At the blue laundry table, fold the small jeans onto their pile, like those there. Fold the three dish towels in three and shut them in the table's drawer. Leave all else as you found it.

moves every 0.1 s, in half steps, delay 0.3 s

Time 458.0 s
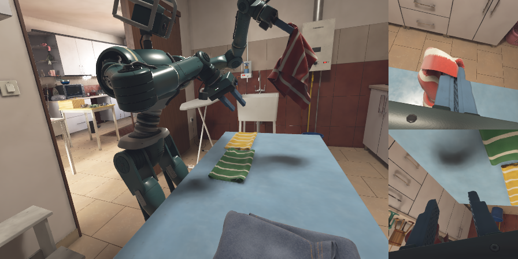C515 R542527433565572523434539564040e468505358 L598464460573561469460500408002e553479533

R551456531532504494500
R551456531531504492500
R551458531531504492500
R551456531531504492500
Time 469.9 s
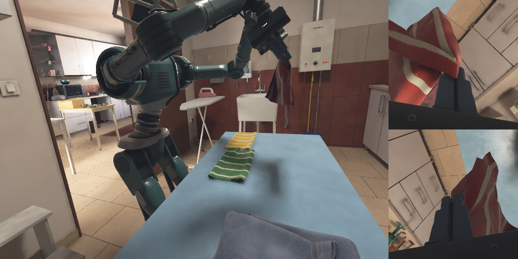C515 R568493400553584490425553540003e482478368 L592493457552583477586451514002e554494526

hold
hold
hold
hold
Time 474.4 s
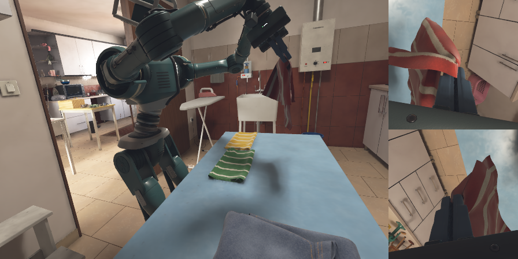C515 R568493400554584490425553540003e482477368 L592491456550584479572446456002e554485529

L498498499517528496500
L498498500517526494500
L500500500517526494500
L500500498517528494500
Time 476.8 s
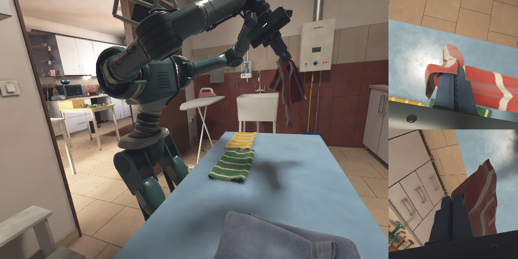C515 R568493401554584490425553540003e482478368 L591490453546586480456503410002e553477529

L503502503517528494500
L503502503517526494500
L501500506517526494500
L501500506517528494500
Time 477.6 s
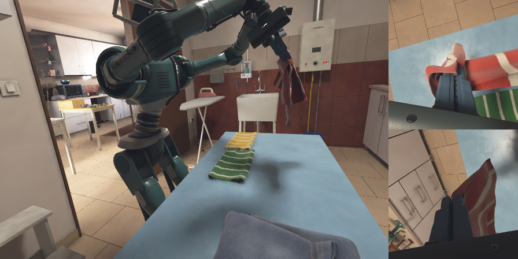C515 R568493401554584491425553539003e482478368 L590491453546586480425526440002e553476529

L504502507517528494500
L504502507515526494500
L504502509515520494500
L504502509511514495500
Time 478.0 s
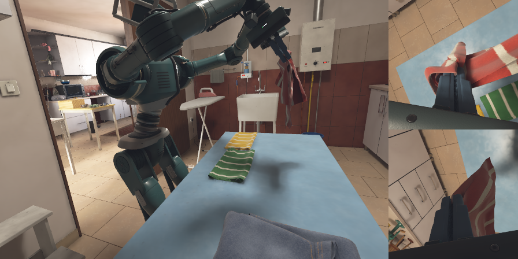C515 R568493401554584491425553539003e482478368 L590491453546586479415536460002e552475530

L504502507509510496500
L504502507506506499500
hold
hold
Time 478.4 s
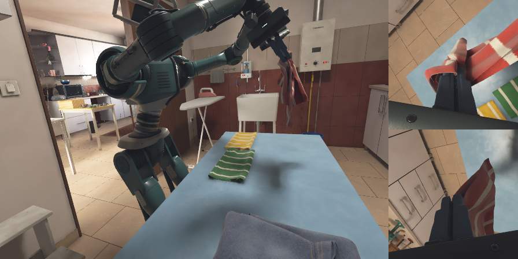C515 R568493401554584491425553539003e482478368 L590491453546586479412541474002e552475530

hold
hold
hold
hold
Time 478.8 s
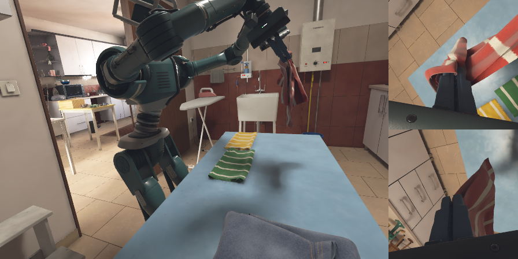C515 R568493401554584491425553539003e482478368 L590491453546586479412541476002e552475530

hold
R501504487 L505506503501496498500
R504508485498504500500 L507514496500492498500
R510514481 L509524487498490499500
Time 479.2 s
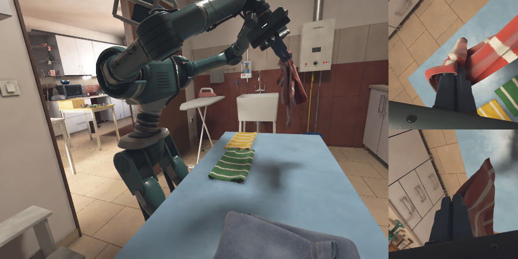C515 R568493401554584491425553539003e482478368 L590491453546586479412541476002e552475530

R514518480499504502500 L512530483495488497500
R518524481498504500500 L517538484495488497500e502514493
R522528482498504499500 L521544485495490497500e502514493
R523534484498502499500 L524546488495492497500
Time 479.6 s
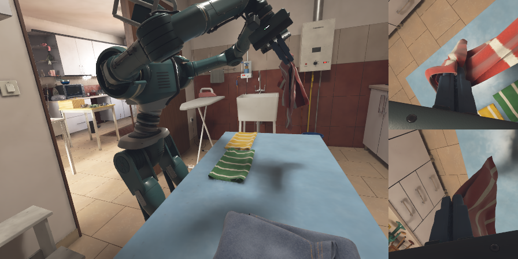C515 R570495399553584490425552540003e482479368 L592496450548585480414541469002e553477528

R523536486497502497500 L524548488
R523538486 L524548490497496497500
R523540486499500496500 L524548490495494497500
R524544488499500494500 L524550490495494497500
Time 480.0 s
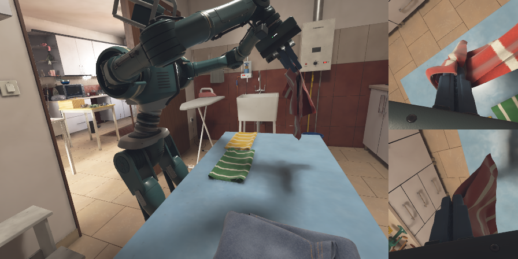C515 R575502396554583488426554540003e483482368 L596505447550584480416541464002e553481527

R523548486 L524550490497496497500
R521546487499502496500 L524546490497496497500
R518540489497502497500 L521540493495496497500
R515530492 L516530496
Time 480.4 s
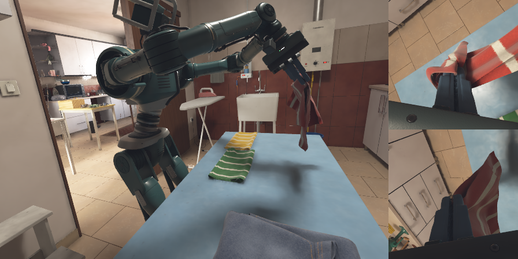C515 R580512393556582487428556540003e484487368 L601516444553582479419542460002e554487525

R509522496 L512522497498496499500
R503512497 L506512499
L502506500
hold
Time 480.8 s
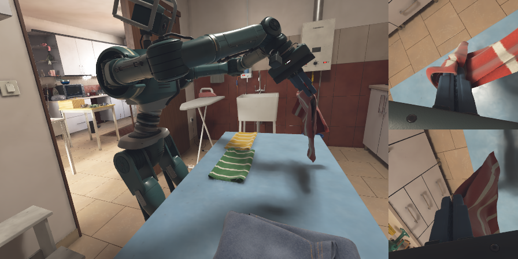C515 R583519392558581486429558540003e485491369 L605522443554581478420542457002e554491525

hold
hold
hold
E499501
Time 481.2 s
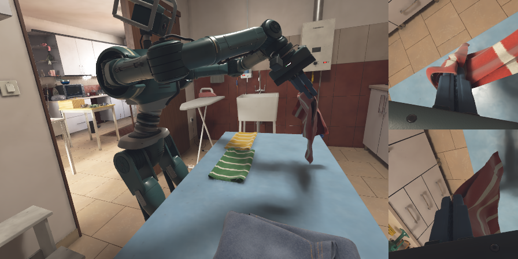C515 R583519392558581486429558540003e485491369 L605523443554581478420542457002e554491524

E493516
E481542
E471567
E468575
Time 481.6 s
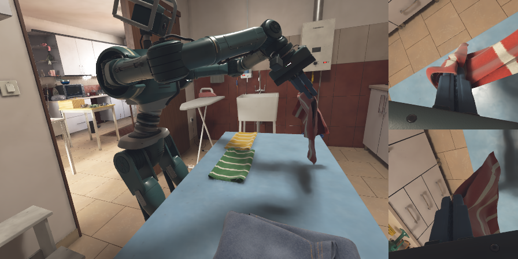C515 R583519392558581486429558540003e485491369 L605523443554581478420542457002e554491524

E474560
hold
hold
hold
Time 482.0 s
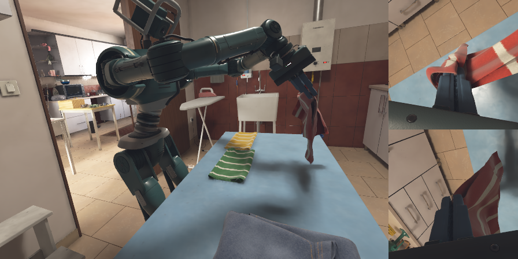C515 R583519392558581486429558540003e485491369 L605523442554581478420542457002e554491524

hold
hold
hold
hold
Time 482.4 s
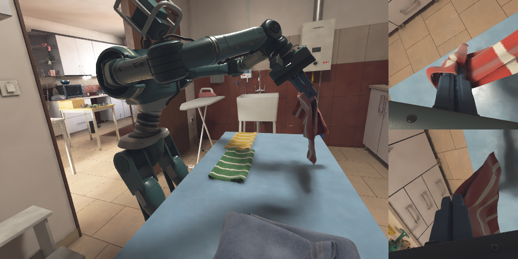C515 R583519392558581486429558540003e485491369 L605523442554581478420542457002e554491524

hold
hold
hold
hold
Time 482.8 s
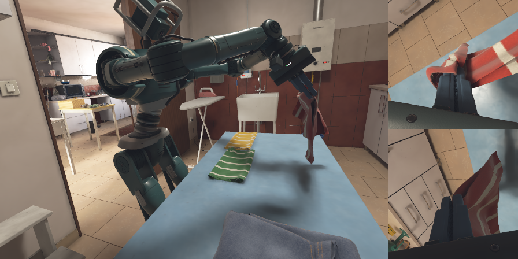C515 R583519392558581486429558540003e485491369 L605523442554581478420542457002e554491524

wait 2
R500508500 L500508500
R500516500 L500516500
R500526500499500498500 L499526498
R501534502 L497534499500502500500
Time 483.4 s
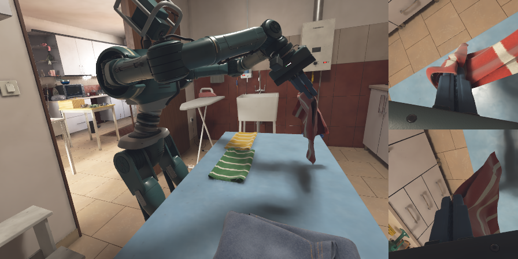C515 R583519392558581486429558540003e485491369 L605523442554581478420542456002e554492524

R499540503502500499500 L497542497
R499544503 L497544497
R497542503500498500500 L494542496e499514503
R498542505 L495540498
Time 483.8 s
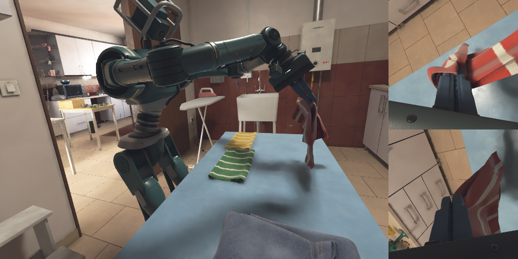C515 R584526392558580486429558540003e484495368 L605530442554581478420542457002e554495525

R495536504 L494536500500502500500
R493536505502500499500 L493536503
R489532505503500501500 L489532505
R482532508 L482532508502500504500
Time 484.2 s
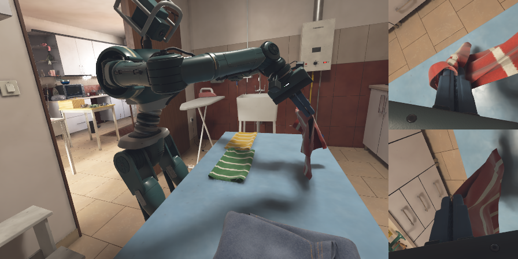C515 R583535393558580487429558539003e483499368 L604539442554581478420542457002e554499525

R474530511502498504500 L474530511
R467528514 L469530513502500504500
R461526516502500504500 L461528516502500506500
R459524517502500506500 L459524517502500506500
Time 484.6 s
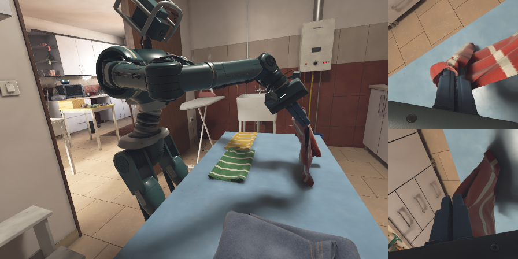C515 R580542394558581488428557540003e481502366 L601546443553582478419541458002e554503528

R457522518 L457522518502500504500
R457518518502498504500 L459520517502500504500e499506518
R459514517502498506500 L461516516502500506500e500498515
R461514516502500506500 L461514516
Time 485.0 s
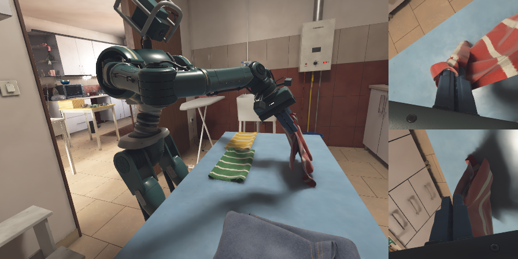C515 R572548398555583489426554540003e477505364 L592552446550584479418539459002e553506532

R461512516502500504500 L461512516502500504500
R461510516502500504500 L461512516502500506500
R461510516502500506500 L461510516502500506500
R461508516502500506500e488498492 L459508517502500506500
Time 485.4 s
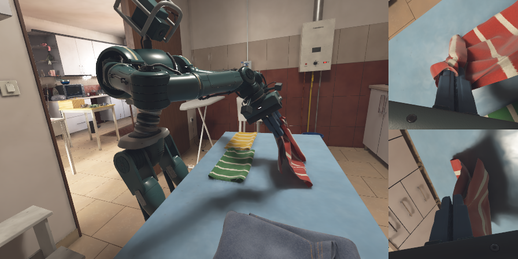C515 R563551402553584491425552540003e473506361 L583555450548585480417537459002e553506536

R463506515502498504500e488494492 L461506516
R467504514502498504500 L467504514502500504500
R474502511 L476502510
R483502507 L483502507
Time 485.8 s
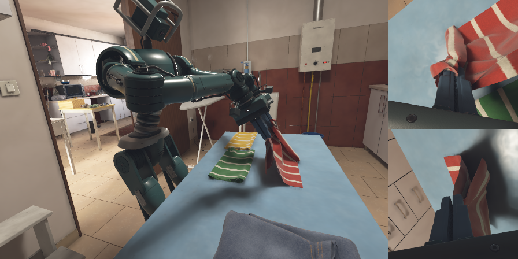C515 R554553405550586492423549541003e470506359 L575557454545587481415535460002e552507539

R493500503501500502500 L491502504501500502500
hold
hold
hold
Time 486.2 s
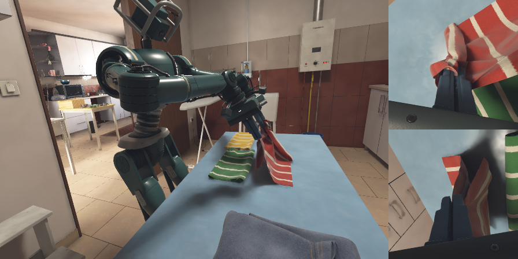C515 R549553407549587493422547541003e469506359 L570557456544588481415534460002e552508540

hold
hold
R500500500
hold
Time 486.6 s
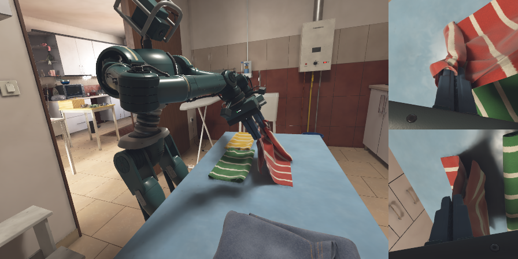C515 R549553407548587493422547541003e469506359 L570557456543588482415533460002e552508540

hold
hold
hold
hold
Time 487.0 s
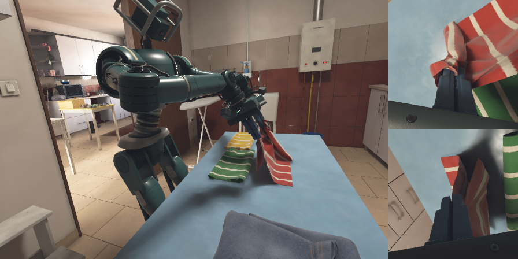C515 R549553407548587493422547541003e469506359 L570557456543588482415533460002e552508540

hold
hold
hold
hold
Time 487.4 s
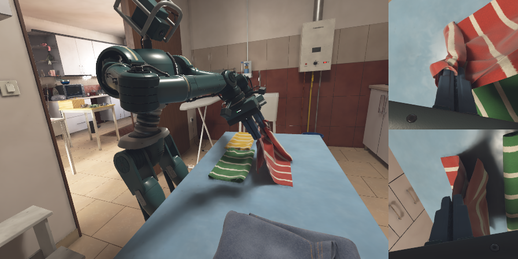C515 R549553407548587493422547541003e469506359 L570557456543588482415533460002e552508540

hold
R502506499 L504504498
R504514498 L506510498
R508522499499500503500 L508518494501498502500
R512526497500500504500 L512524493
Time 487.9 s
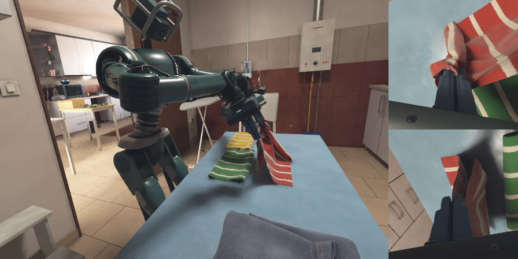C515 R549553407549587493422547541003e469506359 L570557456543588482415533460002e552508540

R517532493 L518528492499500503500
R520534492501500502500 L523530493499500503500
R524530490501500502500 L526530489501500502500
R526530489501500502500 L528528489501500502500
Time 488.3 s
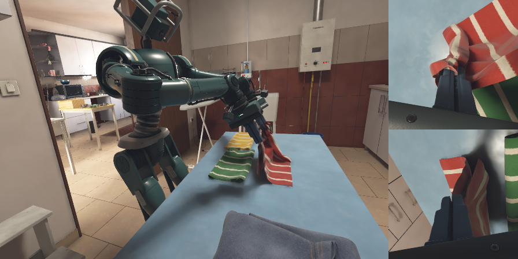C515 R552558407547588493421545541003e471508360 L572562455542589482415533460002e552510538

R528528489501498502500 L530526488
R531528487501498502500 L530526488501500502500
R531526487501500502500 L530528488
R530528488501500502500 L531528487501500502500
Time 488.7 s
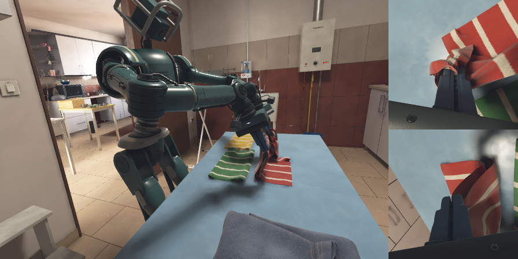C515 R557566404545589494420544541003e473511363 L578568452541590483414531460002e551513535

R530528488 L530526488
R530528488501500502500 L530526488
R530528488 L530528488
R529528490 L528528489501500502500e498504475
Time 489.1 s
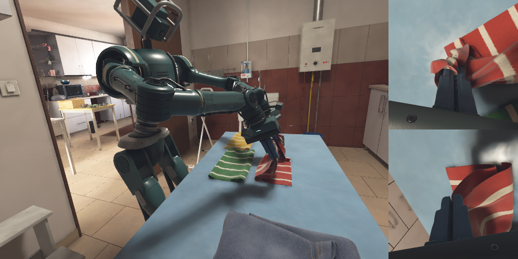C515 R564572401544590494419542541003e477513366 L585574450539591484413530460002e551515531

R526530489 L528528489e498506473
R526530489 L528528489e496508474
R526526489501500502500 L524526490
R522522491 L520522492
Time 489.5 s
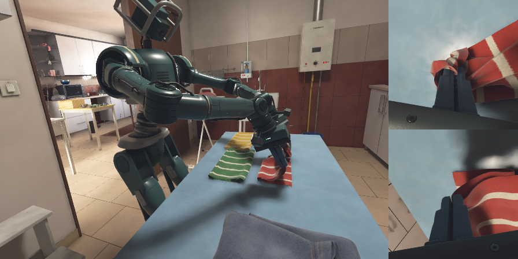C515 R570578399543590495419541541003e480516370 L591581447538591484413529460002e550517525

R517516493 L517516493
R509512496 L511510495501500502500
R506506498 L506506498
R502502499
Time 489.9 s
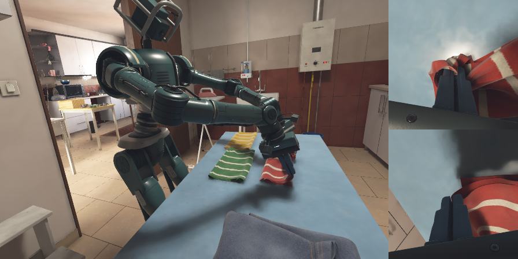C515 R575583397542591495418540541003e484518374 L596587445538591484413529460002e549519520

hold
hold
R500500500500500500513 L500500500500500500510
L500500500500500500509
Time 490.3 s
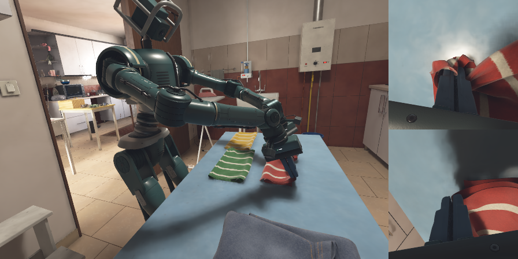C515 R576585396542590495418540541003e484518374 L597588444537591484413529460002e549519519

hold
hold
hold
hold
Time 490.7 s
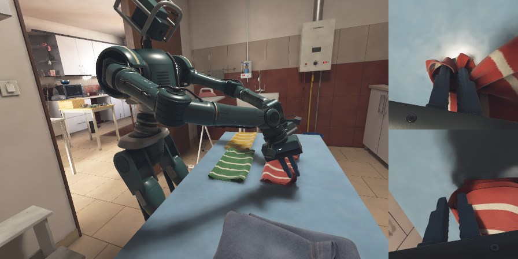C515 R576585396542590495418541541016e484518374 L597588444537591484413529460011e549519519

R497494497 L496494502
R494488496503498501500 L494488502501500502500
R491482493503498503500 L493480503
R486478493502500506500 L491476504502500504500
R486474497501500508500 L490472506504506505500
R485474500501498508500 L490468506507512506500
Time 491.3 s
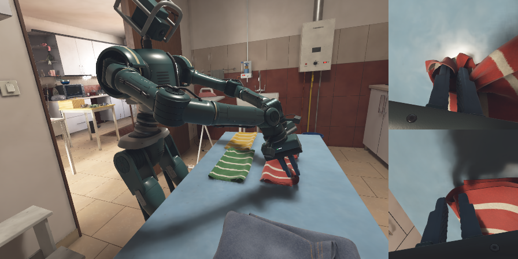C515 R575583396542591496418540541016e483517373 L596586444537592484413528460011e549518520

R484476502502498510500 L490468506509518507500
R484478502501500513500 L492470508509522507500
R485478506499498513500 L494472511509524507500
R483482507499498513500 L495474513511522506500
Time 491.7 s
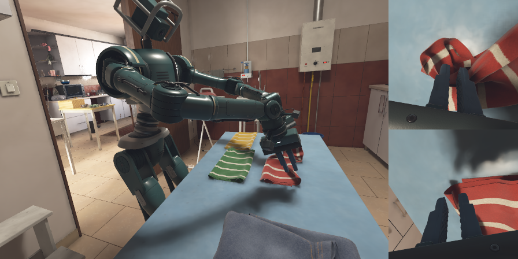C515 R572578395537593498415534541016e482514371 L594579446533593486409527467011e551514522

R484484504501498513500 L496476512511520506500
R486488503500498511500 L497482510509518505500
R491494504499500509500 L501486508506514504500
R493498503500500506500 L500490506505510502500
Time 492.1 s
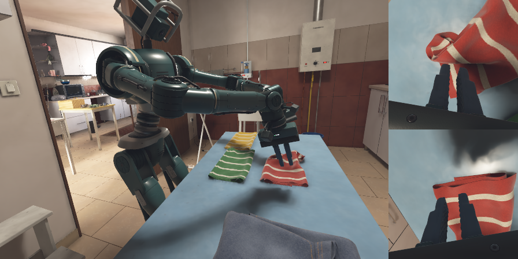C515 R568573396527596498412526540016e484511371 L593573448526596488404524485011e552510523

hold
hold
hold
R498500501498496501515 L500500500501502502520
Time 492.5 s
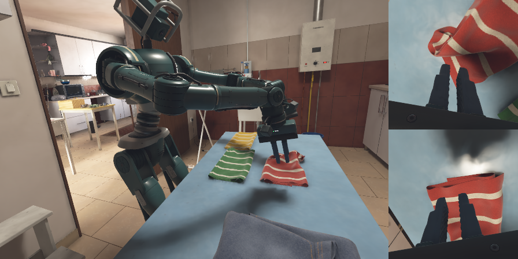C515 R566572397522598499410521539016e484510371 L593570450523597490403522496011e552509524

R495500504499490503500 L499500503501506502500
R490500506499484503500 L498500505503510501500
R487500510497478503500 L499502509503512503500
R484502509495474504500 L497504510504516505500
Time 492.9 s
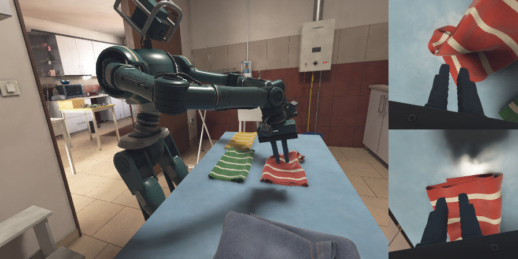C515 R566572397522598498410521537022e484510371 L592570450522597490402522497021e552509524

R485504511495472504500 L497504510504518505500e502492506
R485504511497470503500 L497504510505518502500
R485504511498468505500 L497504510505518502500
R484506509496468506500 L496506510504518505500
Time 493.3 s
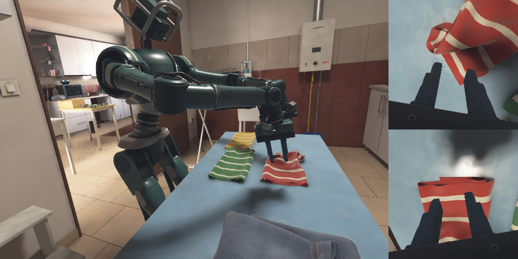C515 R563572399519598500404519521031e484510371 L592571452518598490402519508031e552508525

R485506511496470506500 L496508510504518505500
R485506511495470504500 L497508510504518505500
R487506510495470504500 L497508510505518502500
R488508507496470506500 L496508510505518502500
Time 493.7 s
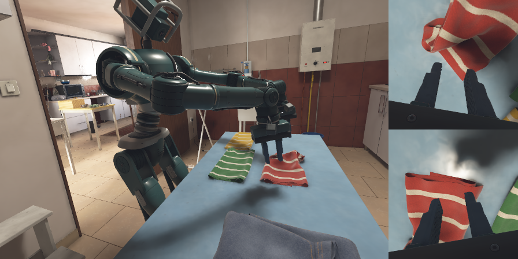C515 R560573401515599501401515497031e484510370 L591572454515599491404516522031e553508526

R489508509498468505500 L496508510504518505500
R488508507498468505500 L497510510504518505500
R488508507495470504500 L497508508505518502500
R490508506495470504500 L495510509503516503500
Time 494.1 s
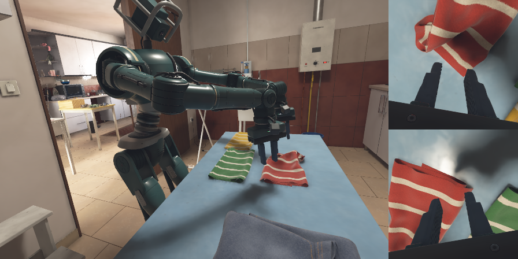C515 R557575403511599501404511474031e484510371 L590574456512599493408513536031e552509526

R492510508497470503500 L495510509503514503500
R492512508499470503500 L497512508503514503500
R492512506499468503500 L494514507503514503500
R492514506499468503500 L495514509503512503500
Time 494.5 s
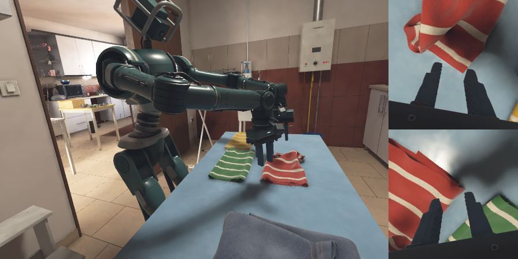C515 R555576405508600500413507452031e485510371 L590576458508600495413510548031e552509527

R492516508500470504500 L497516508502512504500
R492518508500470504500 L497516508502514504500
R493518505501468502500 L497518508503514501500
R493518505501468502500 L495518509503512501500
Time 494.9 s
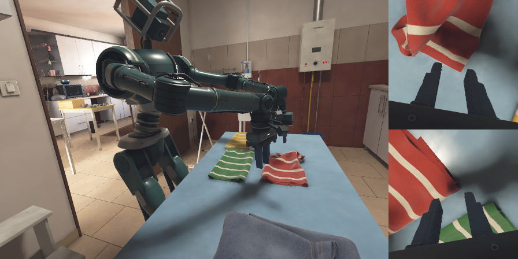C515 R553579406505600501427505432031e485511372 L589579460506600496418507557031e552511527

R495520504499470503500 L494518507503512503500
R498520505499474503500 L496518506502512504500
R497516503498476501500 L497516503501510502500
R496512502500482500500 L497512503503508501500
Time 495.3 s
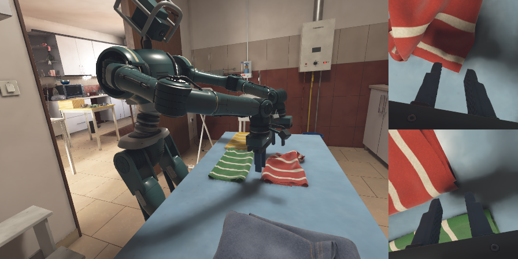C515 R551583408503600502445503417031e485512373 L588583461504600498424504565031e552512527

R498508501501488502500 L497508503503506501500
R500504500
R500502500500498500500
R498500501 L500500500
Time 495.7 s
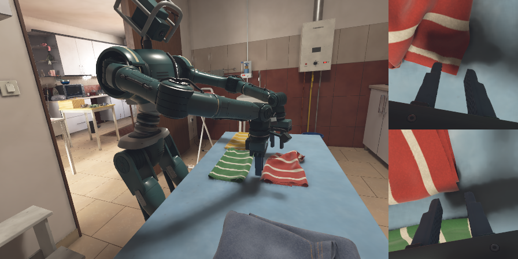C515 R551587408501600502459502409031e486513374 L587586462502600499429502570031e551514526

hold
R500500500
R502504499 L500504500
R502508499 L503510501
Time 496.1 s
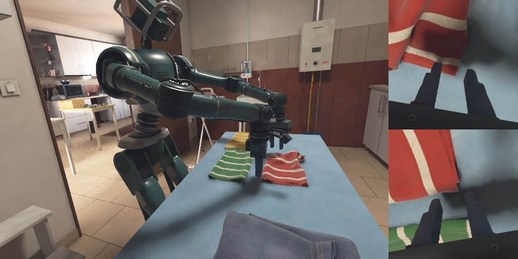C515 R551587408501600502461502408031e486513374 L587586463502600499429502571031e551514526

R502512499 L503516503
R502516499 L503522503497500499500
R502518499 L504524505
R502518499 L504522505
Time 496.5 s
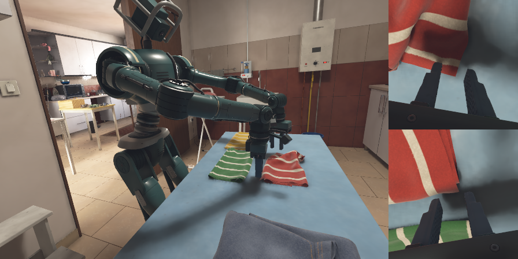C515 R551588408501600502460502408031e486514374 L587588463502600499429502571031e551515526

R500514500 L503516503
R500510500 L503512501e500498496
R502506499
hold
